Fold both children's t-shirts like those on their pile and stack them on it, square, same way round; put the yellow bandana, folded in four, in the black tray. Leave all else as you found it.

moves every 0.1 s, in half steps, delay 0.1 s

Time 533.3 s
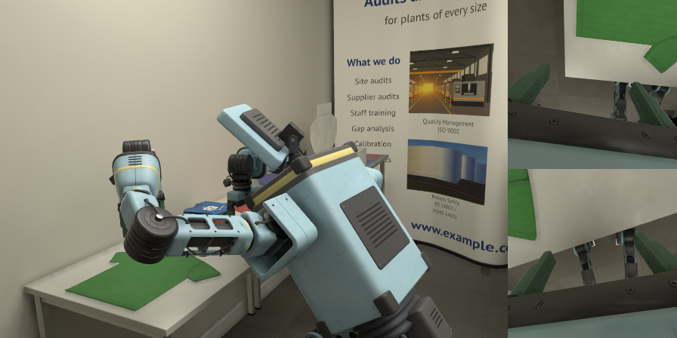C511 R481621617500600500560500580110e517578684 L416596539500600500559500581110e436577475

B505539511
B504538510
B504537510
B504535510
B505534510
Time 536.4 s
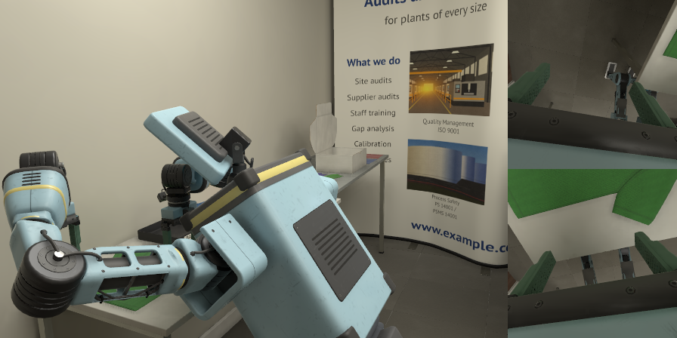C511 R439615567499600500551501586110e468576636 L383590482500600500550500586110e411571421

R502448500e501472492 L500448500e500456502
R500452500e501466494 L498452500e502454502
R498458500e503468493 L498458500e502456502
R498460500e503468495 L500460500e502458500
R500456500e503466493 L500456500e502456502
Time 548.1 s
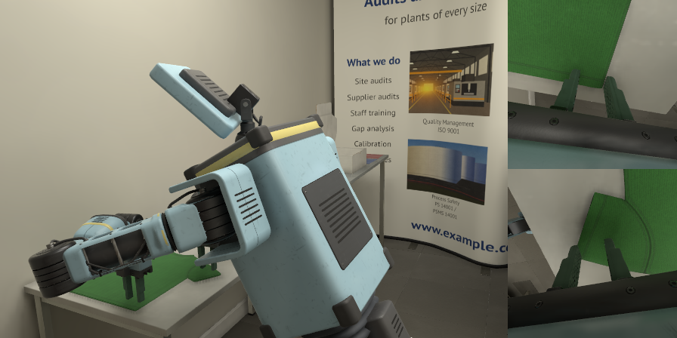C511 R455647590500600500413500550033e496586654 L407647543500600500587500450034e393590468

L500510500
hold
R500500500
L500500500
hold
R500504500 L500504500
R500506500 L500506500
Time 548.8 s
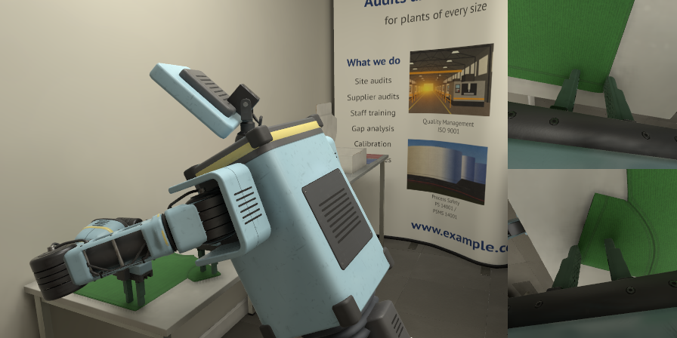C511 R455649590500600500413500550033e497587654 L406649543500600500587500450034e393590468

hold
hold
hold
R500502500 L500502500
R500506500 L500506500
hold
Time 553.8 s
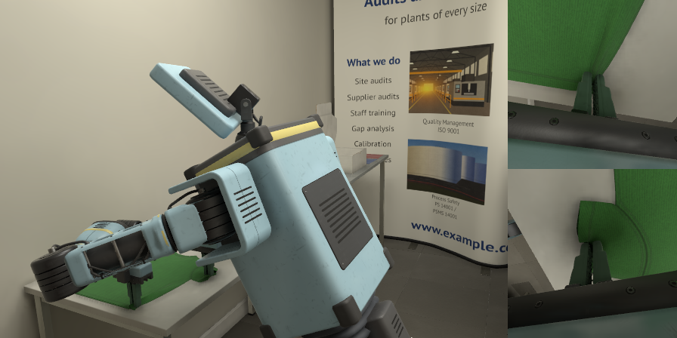C511 R455651590500600500413500550004e497588654 L406651543500600500587500450004e393591468

R494482503498500498500 L498496500497500494500
R490476504497500496500 L498494502497500494500
R489474506497500494500 L496492503497500494500
R485470508497500494500 L496490503495500495500
R482468511497500494500 L496490503495500493500
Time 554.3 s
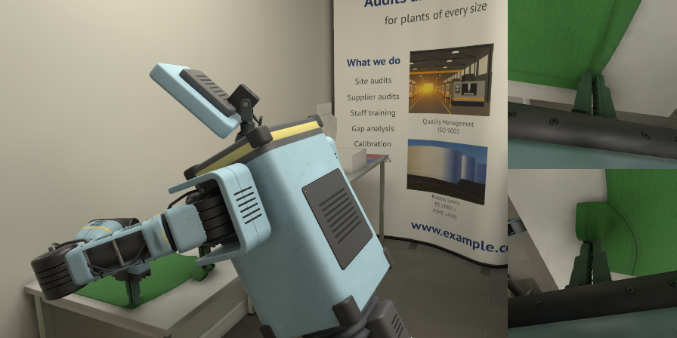C511 R452644591504600498413505550004e496584655 L406649543505600497587494450004e393591470

R478466512497500494500 L494490503495500493500
R476468512497500494500 L492490503496500490500
R472468517497500494500 L492490503496500490500
R471472519497500494500 L493490505495500493500
R467476520497500494500e487480496 L491492506495500493500
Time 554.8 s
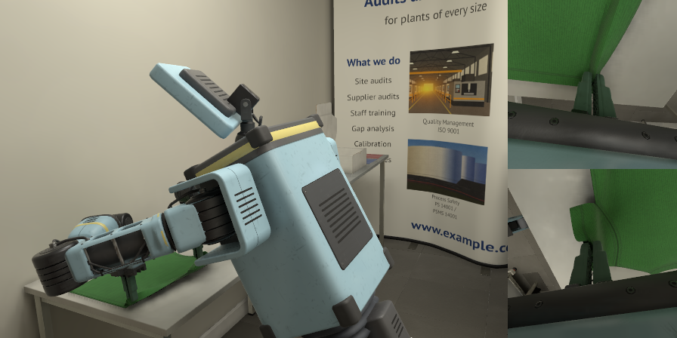C511 R445636595509599495414511549004e494580654 L404646544513599493586485451004e393589472

R465478520497500494500e485480494 L491492506495500493500
R463482520497500494500 L491494506494500491500
R463484520497500494500 L489494506494500491500
R461490523497500494500 L489496506495500493500
R461492523497500494500 L491498506497500492500e498492514
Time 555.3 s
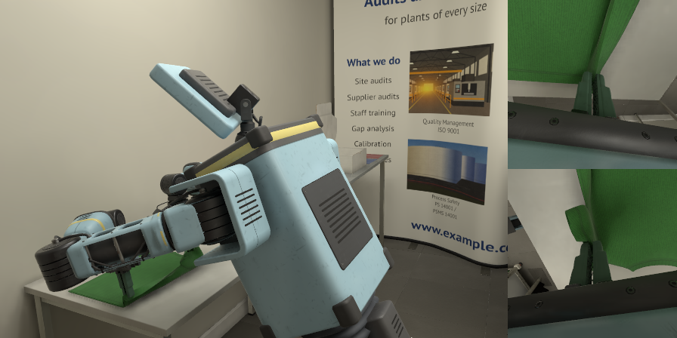C511 R436631601515599492414517549004e489576652 L401644546520597488584476452004e392589476

R459496523497500494500 L491498506497500492500
R461500521497500494500 L489498506495500493500
R461506523497500494500 L489500508494500491500
R461508523497500494500 L491500508494500491500
R463512520497500494500 L491502506495500493500
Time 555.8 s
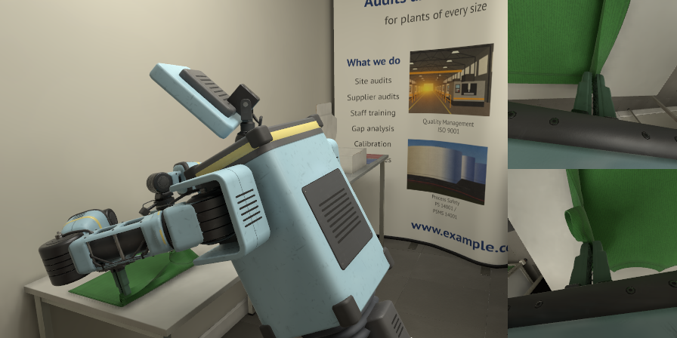C511 R425631607521597488416524548004e483577647 L398644548528595484582468453004e392588481

R465516520497500496500 L491502506495500493500
R467520520497500496500 L490504504495500493500
R469522519497500494500 L493504505497500492500
R470524515497500494500 L493506505496500490500
R472526515497500494500 L492506503494500491500
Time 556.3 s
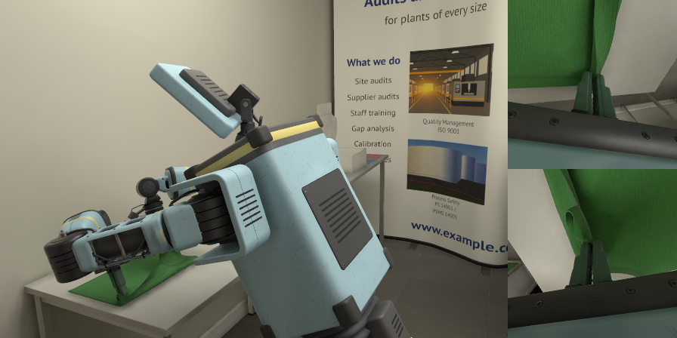C511 R416637612526595485417530547004e476579640 L396645549535591480579460454004e393589486

R476528514497500494500 L494506503495500493500
R480528511497500494500 L496506503495500493500
R483526509497500496500 L496506503497500492500
R487524508 L496506503497500494500
R491520506500500498500 L496504501497500496500
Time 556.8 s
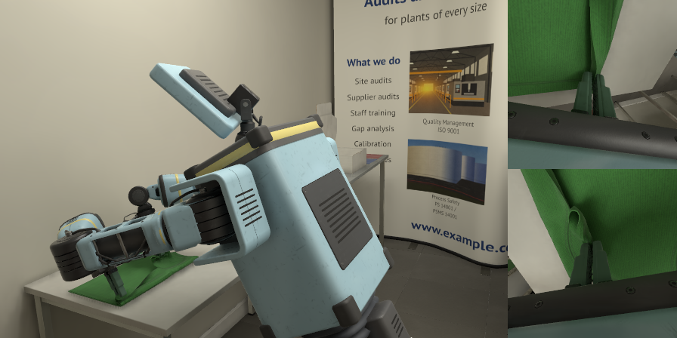C511 R411644614530594482418535546004e471582633 L395647550541588477576453456004e394590490

R494516503499500496500 L498504500497500496500
R496512501 L500504500497500496500
R496510503500500498500
hold
hold
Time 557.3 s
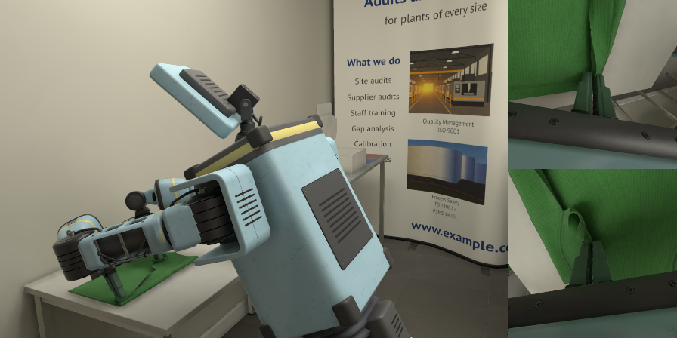C511 R410647615533593482419537546004e469584629 L394647550543587475575450457004e394591492

R500500500
hold
R500500500498500500526 L500500500500500500526
L498498500
R498498500
R496498501 L498496502
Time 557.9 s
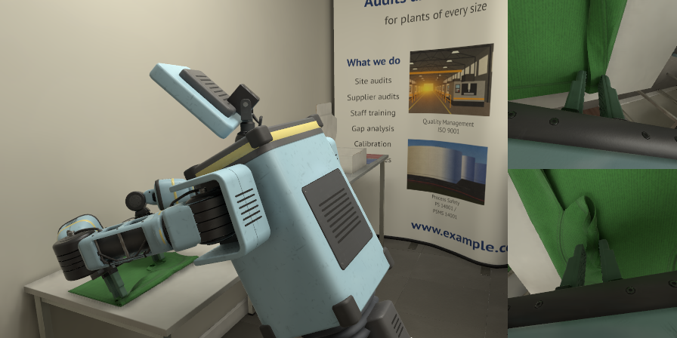C511 R410647615532593481419537546030e469584629 L394647550543587475575450457030e394590492

R496498501 L498496502
R498498502
hold
hold
hold
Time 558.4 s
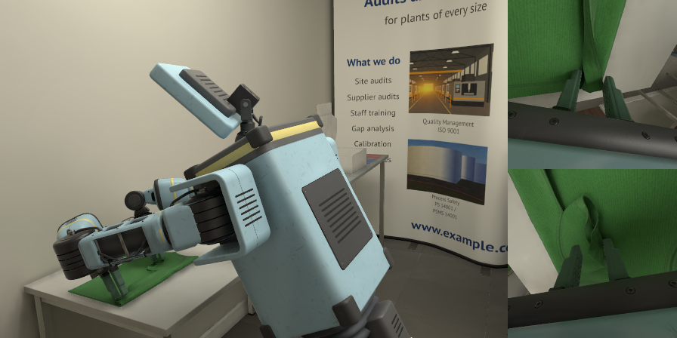C511 R410647615532593481419537546030e468584629 L394647550543587475575450457030e394590492

R502502500502500502500e503492508 L500502500502500502500
R502502500503500506500 L500502500503500506500
R500502500505500507500 L500502500506500511500
R500504500506500509500 L500502500508500515500
R500504500506500511500 L500502500511500518500
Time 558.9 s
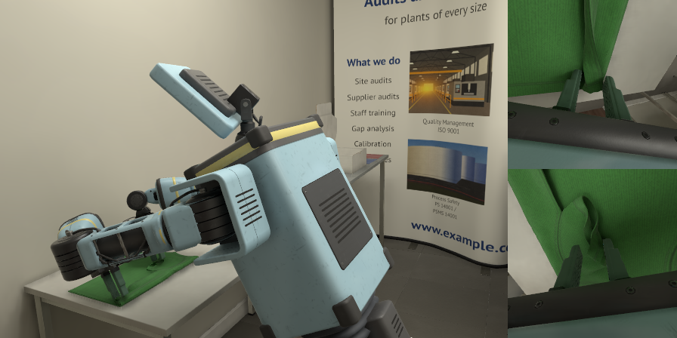C511 R410647615528595485417532547030e470582632 L394647550537591479579458455030e394590488

R500504500508500515500 L498504500512500522500
R500504500509500517500 L498504500514500524500
R500504500509500519500 L498504500516500526500
R498504500511500518500 L498504500517500528500e494488464
R496504501511500518500 L498504500517500528500
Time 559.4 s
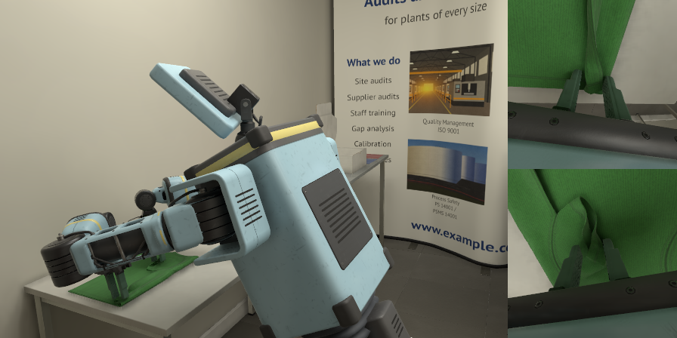C511 R409648615512599493414514549030e476582640 L394648550515599491585483451030e392588479

R493504505508500515500 L494502503511500520500
R489504508506500511500 L491502506508500513500
R480502511504500510500 L480502511506500509500
R474500514503500508500 L474502514505500507500
R472500515503500506500 L474500516
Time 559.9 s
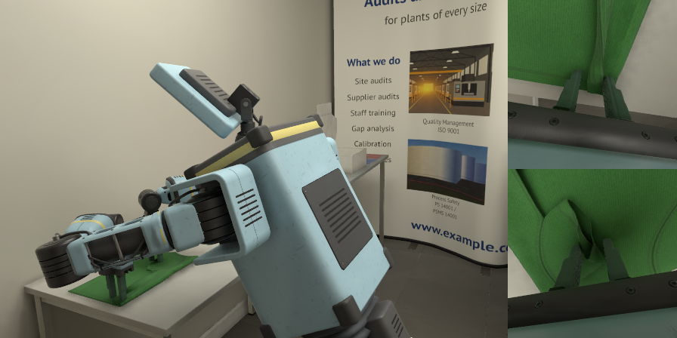C511 R405649618501600499413502549030e478582641 L390649552501600499587498450030e392588477

R472500517 L474500516501500504500
R472500517 L474500516500500502500
R470500517 L474502514
R470500515 L472500515
R472500515 L474500516
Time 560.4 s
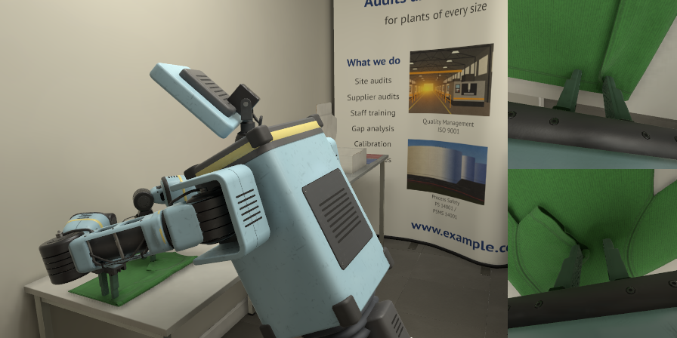C511 R398649622500600499413501549030e473582635 L383649557500600500587500450030e392587481

R478500514 L476500516
R482498511 L478500514
R485490508 L478492512
R487482506502500502500 L478484512
R487470506 L480472511
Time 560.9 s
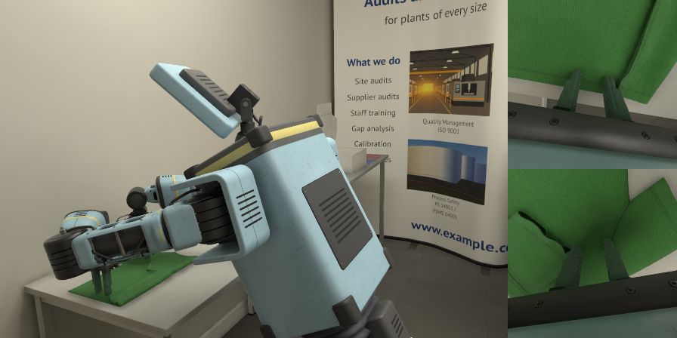C511 R393647625500600500413500549030e469581631 L376647560500600500587500450030e392586486

R489462506 L482462513
R493456505e496470501 L484458511
R496456503 L485458508
R496460503 L487462506
R498466500 L491466506
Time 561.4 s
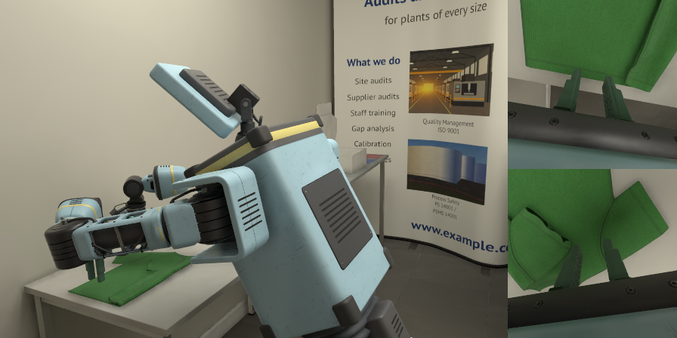C511 R391636626500600500413500549030e468575631 L372636563500600500587500450030e392581489

R498474500 L493474505
R500480500 L494482503
R500490500
L500496500
L500500500
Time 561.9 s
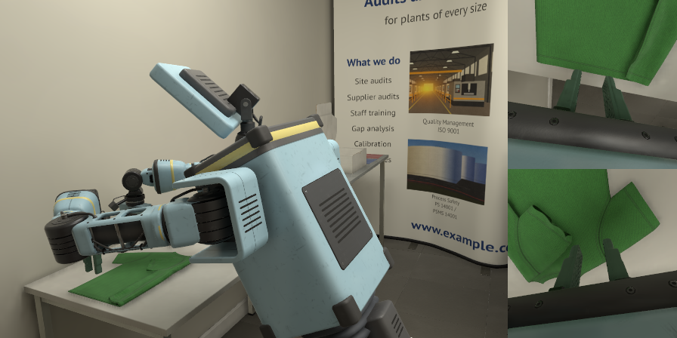C511 R391632626500600500413500549030e468573631 L371632563500600500587500450030e392580490

Le498490502
R500500500
hold
hold
hold
B502499500
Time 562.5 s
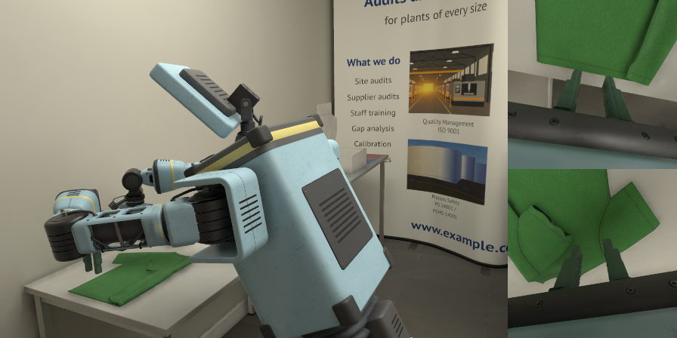C511 R391632626500600500413500549030e468573631 L371632563500600500587500450030e391578490

B503499500
B504499500
B505499500
B507498500
B507498500
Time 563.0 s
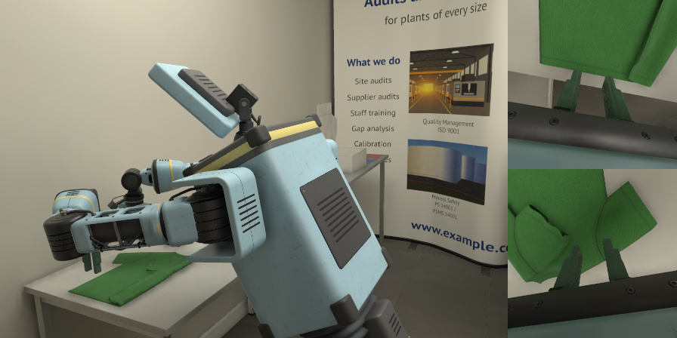C511 R389632628500600500413500549030e466573633 L369632565500600500587500450030e390578492

B508498500
B509498500
B510498500
B510498500
B510497500
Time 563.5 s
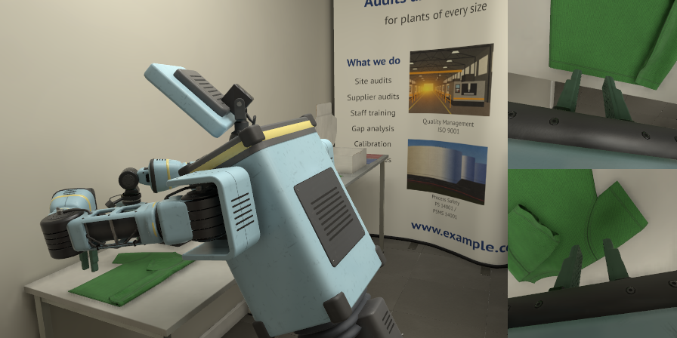C511 R386632631500600500413500549030e462573636 L366632568500600500587500450030e386578495

B510497500
B510497500
B510497500
B510498500
B510498500
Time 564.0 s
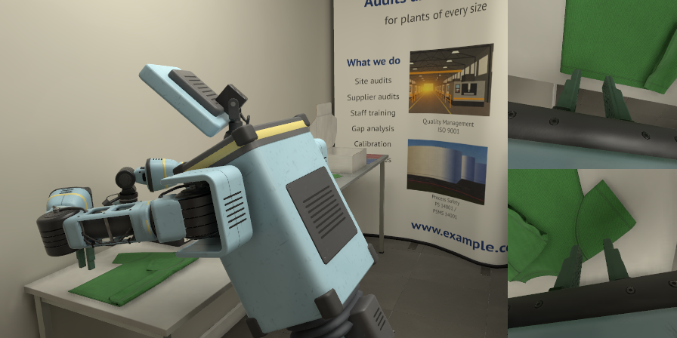C511 R382632635500600500413500549030e459573640 L362632572500600500587500450030e382578499

B509498500
B508498500
B507498500
B507498500
B506498500
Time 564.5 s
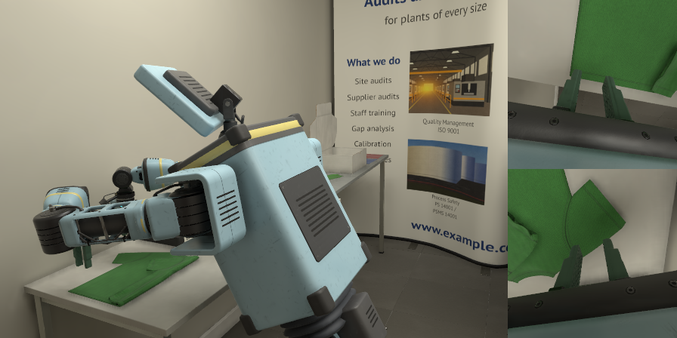C511 R379632638500600500413500549030e455573643 L359632576500600500587500450030e379578502

B505499500
hold
B502499500
hold
hold
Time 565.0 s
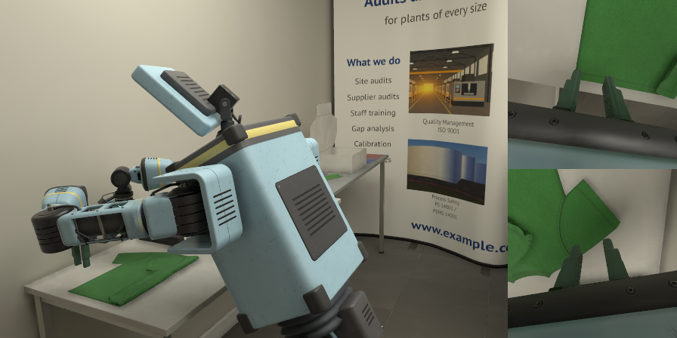C511 R377632640500600500413500549030e454573644 L357632577500600500587500450030e378578504

hold
hold
hold
hold
hold
hold
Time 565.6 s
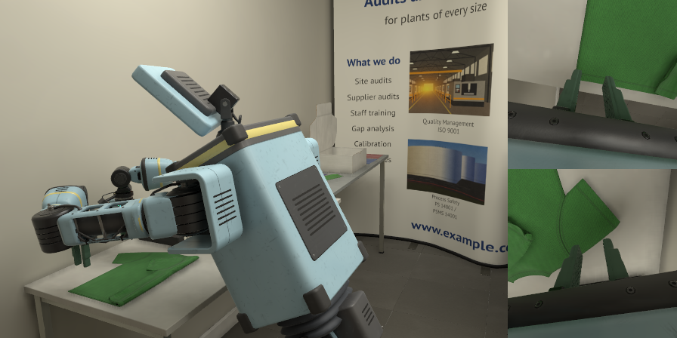C511 R377632640500600500413500549030e454573645 L357632577500600500587500450030e378578504

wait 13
R498506498500500500497 L500506498500500500497
R496512499 L497512496
R491518497 L495518495
R488522498 L493522493
R487526496 L492524491
R487526496 L492526491
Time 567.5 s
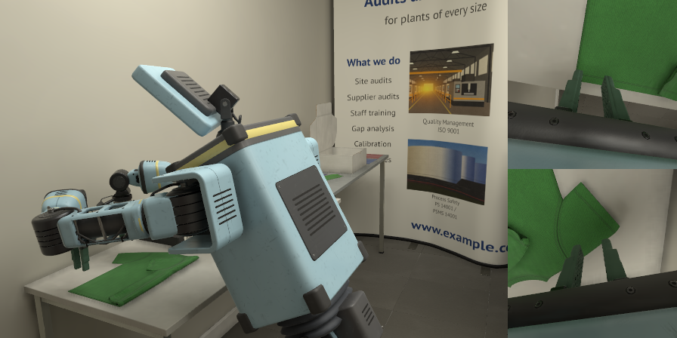C511 R375636639500600500413500549027e452575640 L356636576500600500587500450027e378581503

R487526496 L495526493
R487526494 L495526493
R487526496 L493524493
R487524496 L495524493
R489520496 L495520493
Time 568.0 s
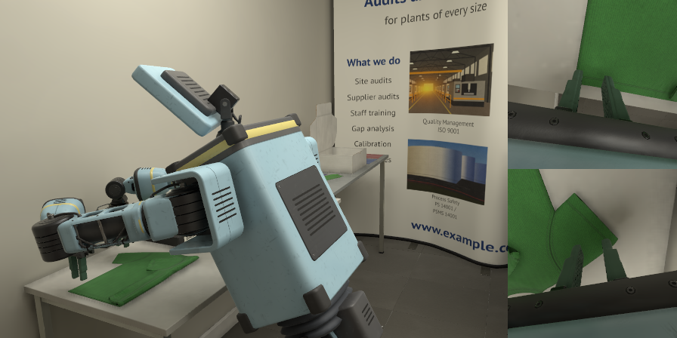C511 R372643638500600500413500549027e448579632 L354643574500600500587500450027e379584501

R493514497 L495514495
L498506498
hold
hold
hold
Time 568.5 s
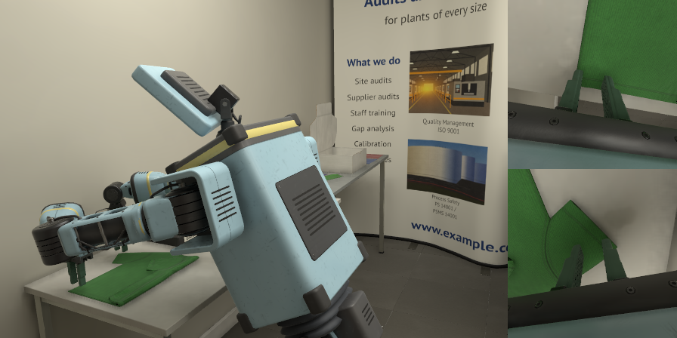C511 R371646638500600500413500549027e447579629 L354646573500600500587500450027e379585501

R498506500 L498506500
R498512502 L498510500
R500516502 L496514501
R502516502 L496516503
R500516500 L496516503
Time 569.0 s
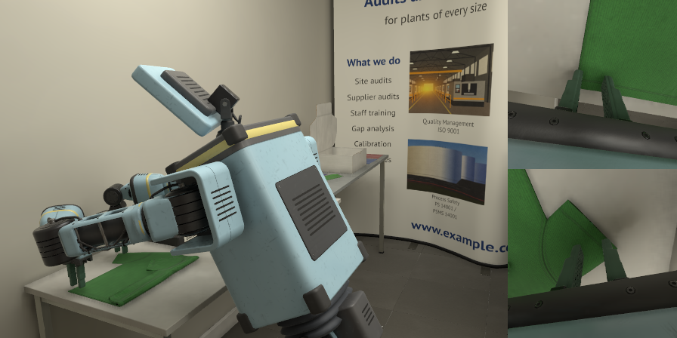C511 R371649638500600500413500549027e446581628 L353648573500600500587500450027e379586502

R500514502 L498514500
hold
R500502502 L500502500
hold
hold
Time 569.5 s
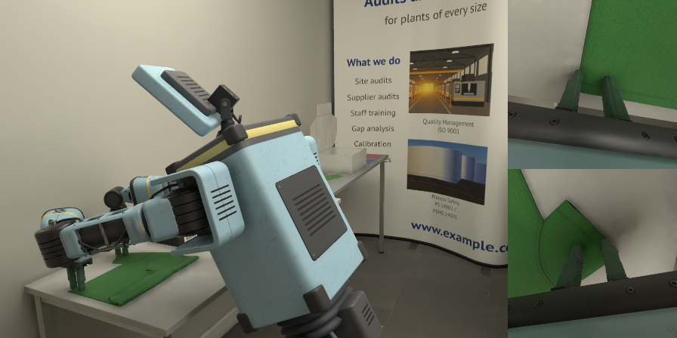C511 R371650638500600500413500549027e446582626 L353650573500600500587500450027e379587502

R500502498 L500502500
R500504500 L500504500
R500504500
hold
hold
hold
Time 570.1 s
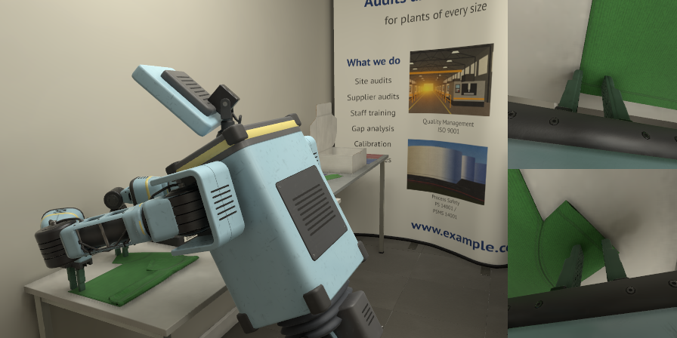C511 R371651638500600500413500549027e446582625 L353650573500600500587500450027e379587502

R500502500
R500504500
R500504500
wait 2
R500504500
hold
